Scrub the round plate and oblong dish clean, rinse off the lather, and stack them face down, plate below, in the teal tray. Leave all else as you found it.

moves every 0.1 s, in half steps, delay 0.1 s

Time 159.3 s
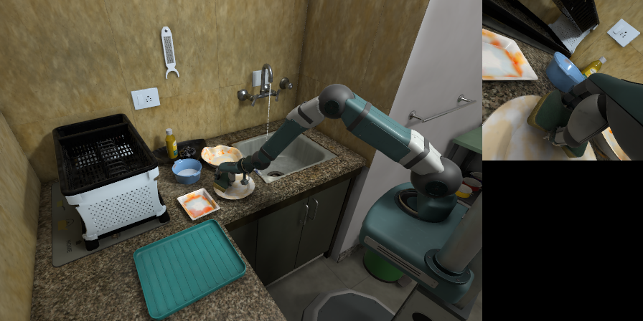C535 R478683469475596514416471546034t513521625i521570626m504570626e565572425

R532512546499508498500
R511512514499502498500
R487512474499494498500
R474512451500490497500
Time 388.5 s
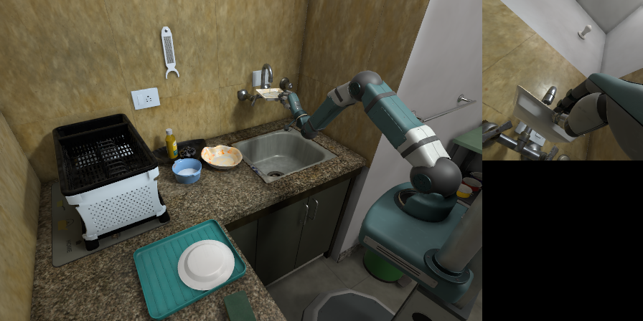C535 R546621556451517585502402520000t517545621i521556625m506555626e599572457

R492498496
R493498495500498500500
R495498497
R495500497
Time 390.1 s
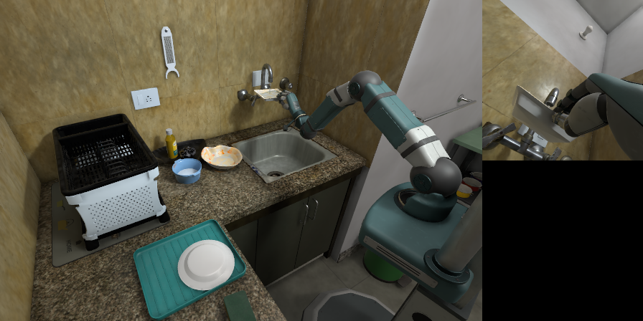C535 R544621555450517585501402520000t517545621i522556625m506555626e598572456

R507500502
hold
hold
hold
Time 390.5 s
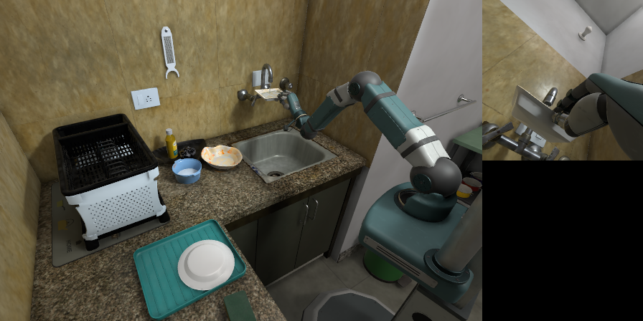C535 R545621556451516585501402519000t517545621i522556625m506555626e598572457

hold
hold
hold
hold
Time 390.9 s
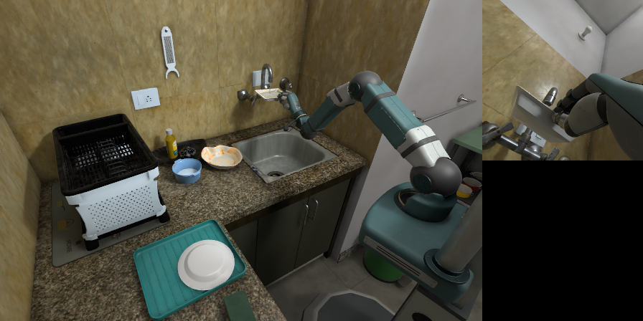C535 R545621556451516585501402519000t517545621i522556625m506556626e598572457

hold
hold
Rt504531482i498473486m499484491
hold
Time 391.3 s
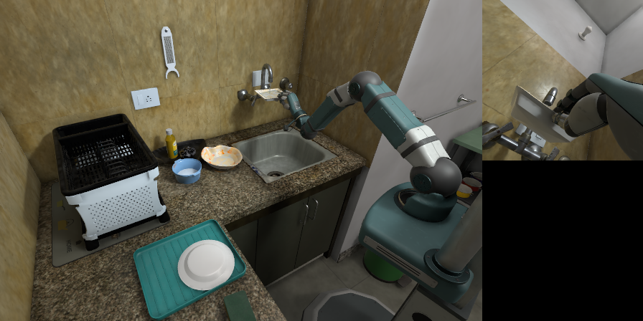C535 R545621556451516585501402519000t517545621i522556625m506556626e598572457

hold
hold
hold
hold
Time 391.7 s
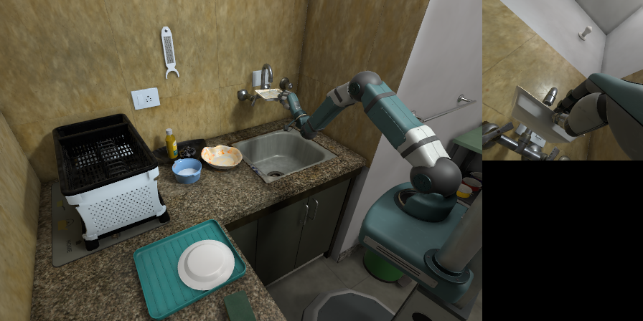C535 R545621556451516585501402519000t517545622i521556626m508555626e598572457

hold
hold
hold
hold
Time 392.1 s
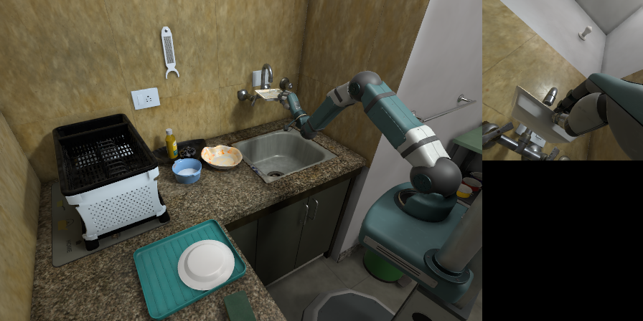C535 R545621556451516585501402519000t517545622i521556626m508555626e598572457

hold
hold
hold
hold
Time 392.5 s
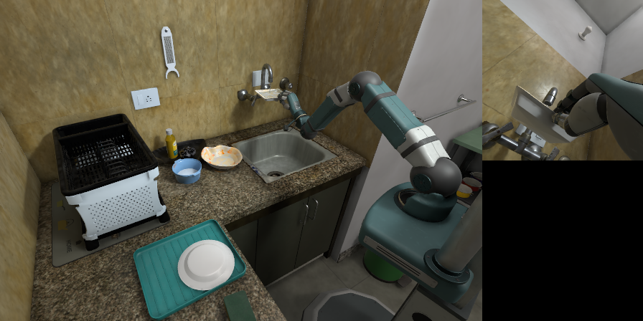C535 R545621556451516585501402519000t517545622i521556626m508555626e598572457

hold
hold
hold
hold
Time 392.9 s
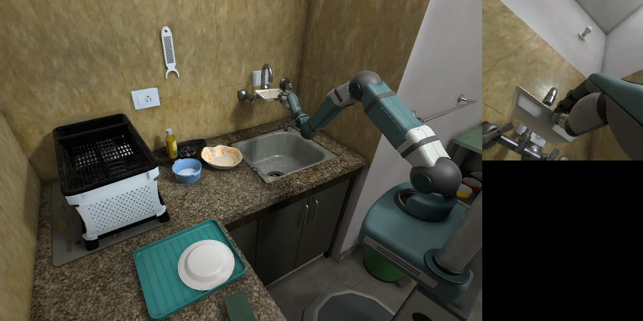C535 R545621556451516585501402519000t517545622i521556626m508555626e598572457

hold
hold
hold
hold
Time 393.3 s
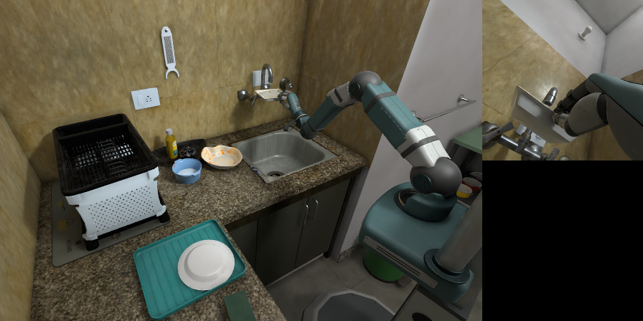C535 R545621556451516585501402519000t517545622i521556626m508555626e598572457

hold
hold
hold
hold
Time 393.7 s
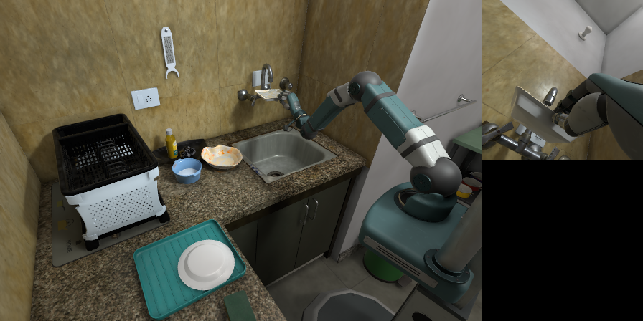C535 R545621556451516585501402519000t517545622i521556625m508555626e598572457

hold
hold
hold
Rt504531481i498474486m497483490
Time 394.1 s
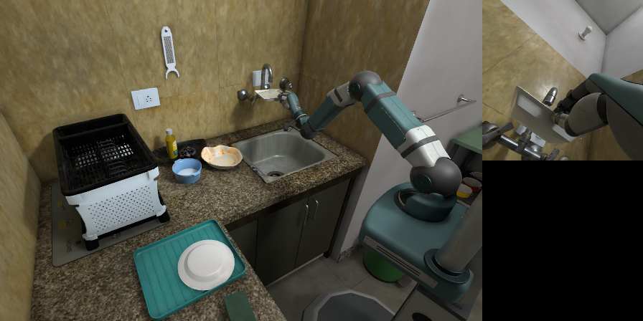C535 R545621556451516585501402519000t517545622i521556625m508555626e598572457

hold
hold
hold
R503498500502500503500m499484491
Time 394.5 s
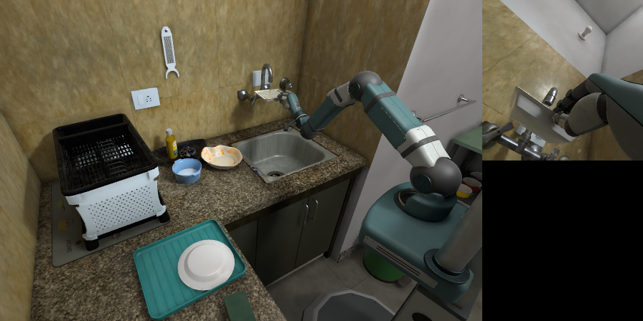C535 R545621556451516585501402519000t517545622i522555625m506556626e598572457

R506500501504500505500
R506502501505500503500
R506502501505500503500i497475487m496482489
R506500501505500503500
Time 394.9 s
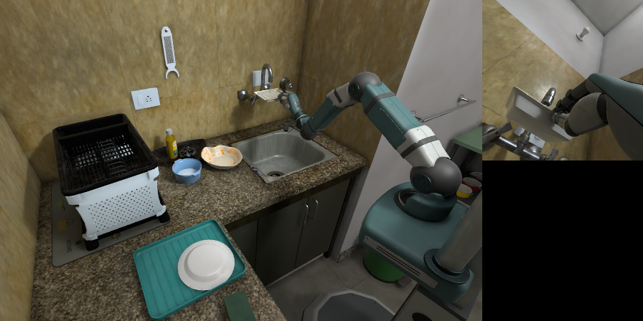C535 R546621556450514586503402518000t518545622i522555625m510556626e598573457

R506500501507500505500
R506500501507500505500t506531481i498474486m501484491
R506502501505500503500
R506502501505500503500t505532481i498472485m503484491
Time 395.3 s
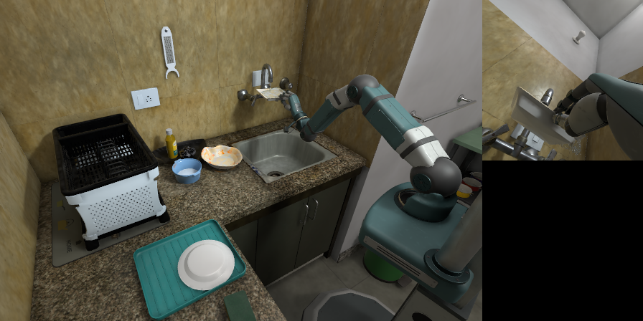C535 R547621556450509586506401514000t516545621i521556626m502555626e598576459

R506502501507500505500
R506500501507500505500
R506502501505500503500
R504500499505500503500
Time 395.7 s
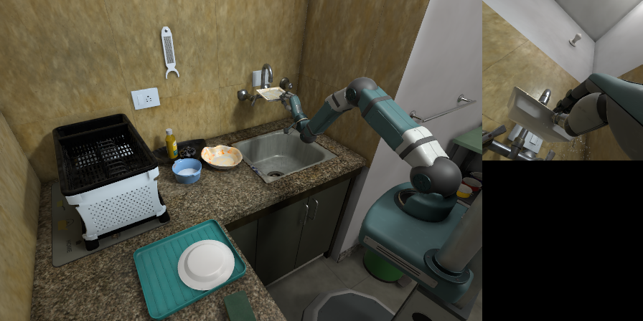C535 R548622556450505586508401510000t517545622i522555625m509556626e598578460

R504500499505500503500
R502500499
R496500498
R495498497
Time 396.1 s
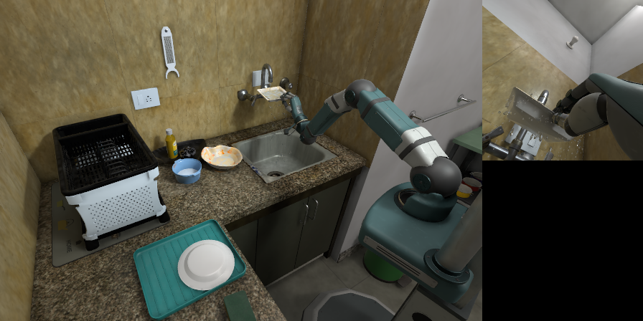C535 R549622556450502587510401508000t517545622i522555625m509556626e598580461

R493498495
R493498495501498502500
R495500497
R495500497
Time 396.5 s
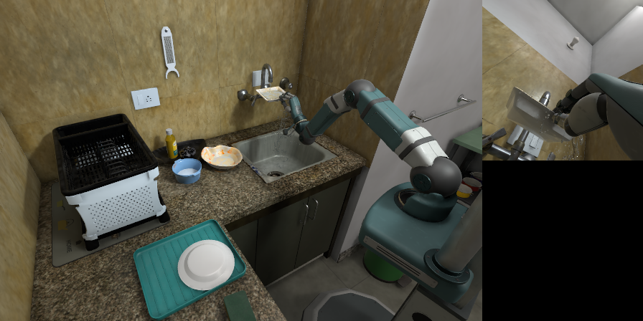C535 R547622555449501586510401508000t517545622i522555625m509556626e598580460

R495498497
R495498497
R493498495500500500500
R492500496
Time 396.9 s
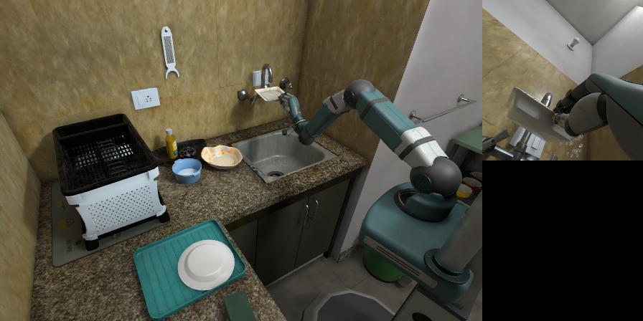C535 R546622555449501586510401507000t517545622i522555625m509556626e597580460

R495498497501498502500
R495498497
R495498497
hold
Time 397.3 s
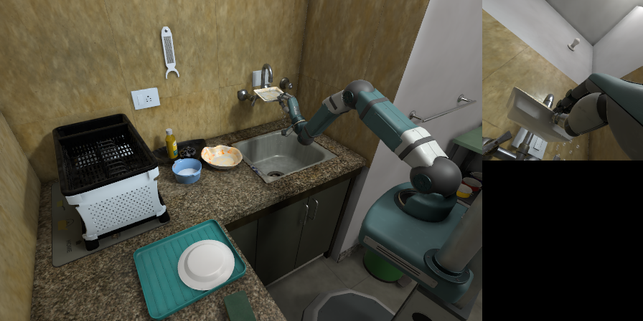C535 R545622554448501585510401508000t517545622i522555625m509556626e596580460

R502500499
R504500502
R505498503
R504498502
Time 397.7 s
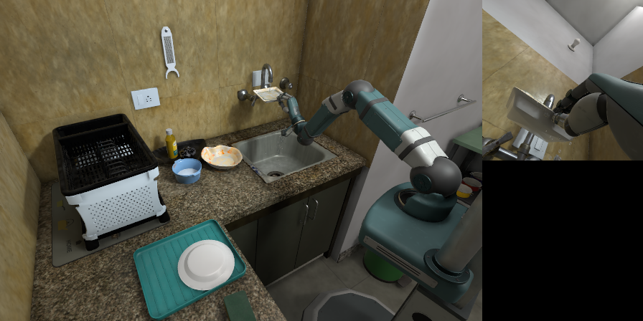C535 R545622554448501585510401507000t517545622i522555625m509556626e596580460

R504498502
R506500501500502500500
R507498502
hold
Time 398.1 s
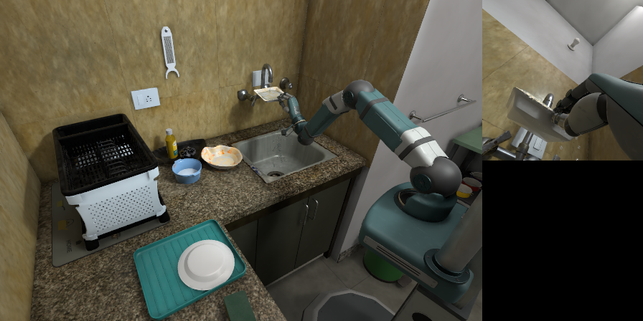C535 R545622554448501586510401508000t517545622i522555625m509556626e597580460

R504498502
R504500502
R504500502
R504498502
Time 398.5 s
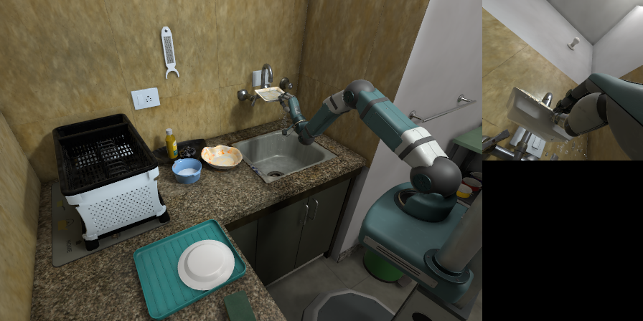C535 R546622555449502586510401508000t517545622i522555625m509556626e597580460

hold
hold
hold
hold
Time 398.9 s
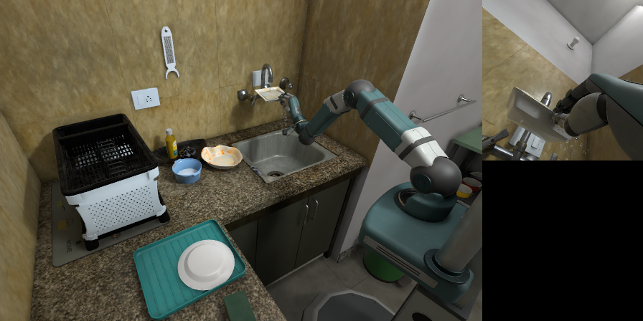C535 R547622555449502586510401508000t517545622i522555625m509556626e597580460

hold
R502500499502500503500
R503502498504498505500
R505504496503498508500
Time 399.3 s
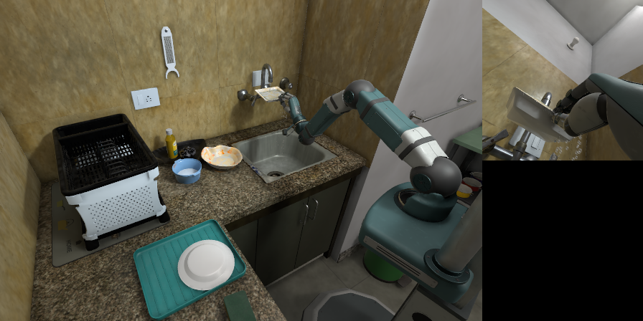C535 R547622555449501586511401507000t517545622i522555625m509556626e597580460

R506504495503496508500
R507504492505496509500
R507504492505494509500
R506504495504494512500
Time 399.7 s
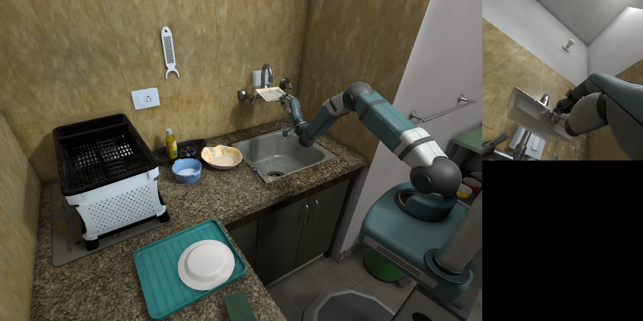C535 R548623554447496584515401505000t517545622i522555625m509556626e597583461

R508504494504494512500
R512506486503494510500
R515508478502494509500
R517508476500494510500
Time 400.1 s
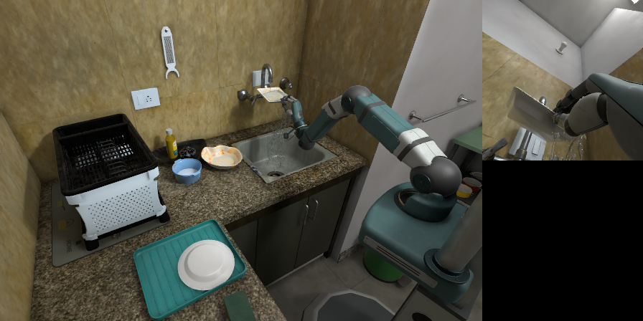C535 R549624552443490582523403504000t517545622i522555625m509556626e597586462

R517506476500494510500
R517506476500494510500
R515506478502494509500
R514506479501494507500
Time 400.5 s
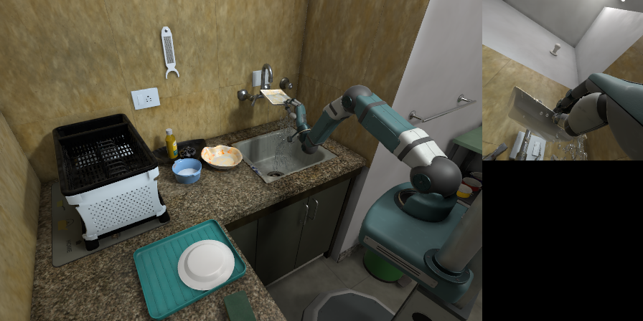C535 R553626546440487579529404505000t517545622i522555625m509556626e598585463

R514506482501496507500
R512504486499496506500
R507504489501496504500
R503502495
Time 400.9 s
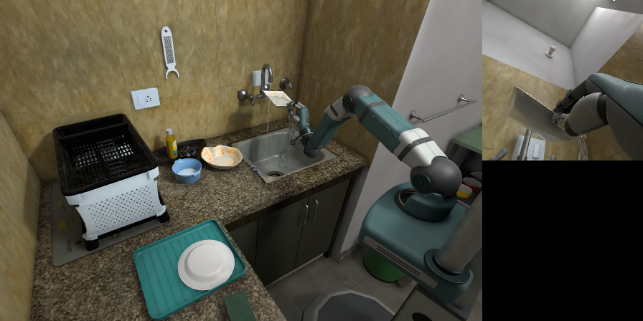C535 R555627542438484577533406507000t517545622i522555625m509556626e598585463

hold
R500500500500500500500
hold
R500498500
